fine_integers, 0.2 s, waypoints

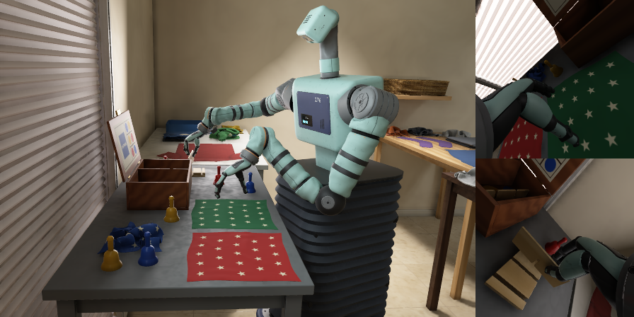R 374 -526 87, 0 -1 -100, 95 -32 0, 0, tips 14 34 104, 18 47 106, 4 46 104. L 405 -2 80, 0 0 -100, -100 0 0, 81, tips 13 10 103, 18 -89 104, 3 -89 105. Base. Camera 874 1062 478, -40 -88 -24, -91 41 3
37409,-52647,8672,25451,18361,-85,0,1400,3449,10373,1780,4739,10560,363,4575,10422,40476,-206,8046,-22203,22206,85,8060,1274,1029,10333,1781,-8898,10428,347,-8947,10526,0,0,0

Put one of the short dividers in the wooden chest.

38406,-51837,12580,25459,18381,-106,0,1386,4248,10092,1741,4240,10396,383,4152,10229,40481,-197,8040,-22205,22208,93,8060,1274,1029,10333,1781,-8897,10428,347,-8947,10526,2,0,1
